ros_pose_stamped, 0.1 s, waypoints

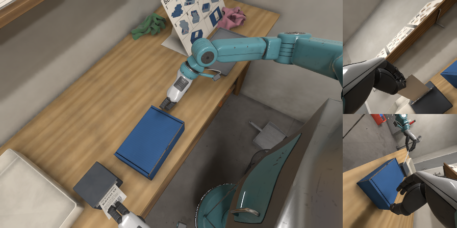R 491 -129 1007, 42 5 -91, -3 100 4, 38, tips 15 20 124, 21 74 125, 4 74 125. L 407 252 1000, 84 0 -54, -54 0 -84, 0, tips 15 -42 123, 22 -52 125, 4 -52 125. Base. Camera 210 173 1628, 34 -36 -87, -81 -58 -8
right_pose: {position: {x: 0.4914, y: -0.1293, z: 1.0074}, orientation: {x: -0.011, y: 0.976, z: 0.022, w: 0.216}}
right_gripper: {position: 0.0384}
right_thumb: {thumb_x: 0.0151, thumb_y: 0.0202, thumb_z: 0.1245}
right_index: {index_x: 0.0211, index_y: 0.0736, index_z: 0.1252}
right_middle: {middle_x: 0.0043, middle_y: 0.0737, middle_z: 0.1252}
left_pose: {position: {x: 0.4068, y: 0.2524, z: 0.9997}, orientation: {x: -0.620, y: 0.621, z: -0.339, w: 0.340}}
left_gripper: {position: 0.0000}
left_thumb: {thumb_x: 0.0154, thumb_y: -0.0424, thumb_z: 0.1229}
left_index: {index_x: 0.0219, index_y: -0.0516, index_z: 0.1246}
left_middle: {middle_x: 0.0044, middle_y: -0.0520, middle_z: 0.1247}
base: {forward: 0.0000, left: 0.0000, turn_left: 0.000}

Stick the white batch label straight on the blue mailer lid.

right_pose: {position: {x: 0.4910, y: -0.1291, z: 1.0076}, orientation: {x: -0.013, y: 0.977, z: 0.023, w: 0.212}}
right_thumb: {thumb_x: 0.0152, thumb_y: 0.0199, thumb_z: 0.1245}
right_index: {index_x: 0.0214, index_y: 0.0745, index_z: 0.1254}
right_middle: {middle_x: 0.0043, middle_y: 0.0732, middle_z: 0.1254}
left_pose: {position: {x: 0.3900, y: 0.2522, z: 1.0224}, orientation: {x: -0.621, y: 0.621, z: -0.337, w: 0.338}}
left_thumb: {thumb_x: 0.0189, thumb_y: -0.0682, thumb_z: 0.1098}
left_index: {index_x: 0.0192, index_y: -0.0334, index_z: 0.1148}
left_middle: {middle_x: 0.0049, middle_y: -0.0414, middle_z: 0.1189}
base: {forward: -0.0005, left: 0.0001, turn_left: 0.000}
